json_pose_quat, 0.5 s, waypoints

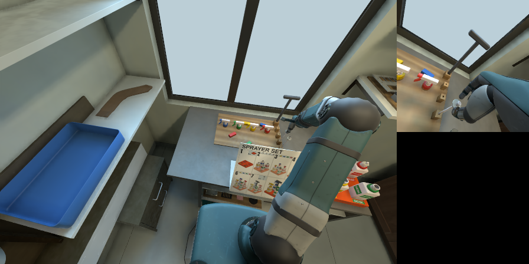R 663 -245 163, 0 0 -100, 92 -40 0, 13, tips 15 27 124, 15 66 125, 6 43 74. Base. Camera 14 187 855, 60 11 -79, 19 -98 0
{"arm": {"position": [0.663, -0.245, 0.163], "rotation": [0.000, 0.837, 0.548, 0.001], "gripper": 0.013, "thumb": [0.015, 0.027, 0.124], "index": [0.015, 0.066, 0.125], "middle": [0.006, 0.043, 0.074]}, "base": [0.000, 0.000, 0.000]}

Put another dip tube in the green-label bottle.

{"arm": {"position": [0.662, -0.245, 0.163], "rotation": [0.002, 0.837, 0.547, 0.000], "gripper": 0.000, "thumb": [0.015, 0.035, 0.124], "index": [0.016, 0.056, 0.126], "middle": [0.006, 0.044, 0.074]}}
